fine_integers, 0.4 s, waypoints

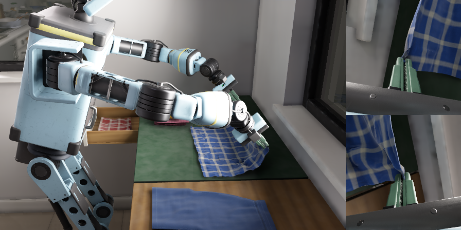R 703 -209 929, 63 28 -72, 75 -1 66, 2. L 699 215 933, 64 -28 -72, -75 -1 -67, 2. Base. Camera 328 -1394 1533, 4 92 -38, 100 -4 0
70255,-20853,92925,17873,19734,9732,194,69923,21472,93300,-17803,19664,-9849,248,0,0,0

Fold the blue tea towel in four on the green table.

66246,-20870,91344,18696,19909,8216,38,65644,21443,91691,-18646,19815,-8371,523,-12,12,0
